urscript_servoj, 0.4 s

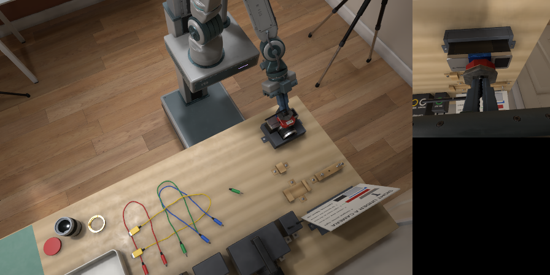R joints -13 4 1 136 -55 8 64, 499 89 979, 59 4 -81, -5 100 1, 4. Torso joints 476. Base. Camera 820 -374 1841, -37 17 -91, 46 89 -2
servoj([-0.2342, 0.0671, 0.0230, 2.3729, -0.9520, 0.1392, 1.1212])
rq_move(245)
set_torso([0.476])
set_base([0.000, 0.000, 0.0000])

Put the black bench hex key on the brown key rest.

servoj([-0.1234, 0.0488, 0.1018, 2.3080, -0.5859, 0.1810, 0.7672])
rq_move(255)
set_base([0.000, 0.000, -0.0002])
